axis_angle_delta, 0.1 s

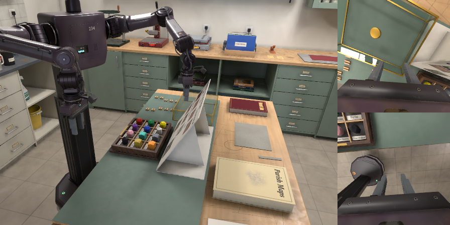R 446 -291 160, 0 0 -100, 43 -90 0, 36. L 544 309 138, 0 0 -100, 67 -74 0, 52. Base. Camera 1260 -734 673, -56 70 -45, 77 63 2

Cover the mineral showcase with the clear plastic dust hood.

right position: 0.0 0.0 0.0
left position: 1.1 5.2 -0.2; rotation: 0.00 0.00 -1.00 11.0
base: 0.0 0.0 0.0
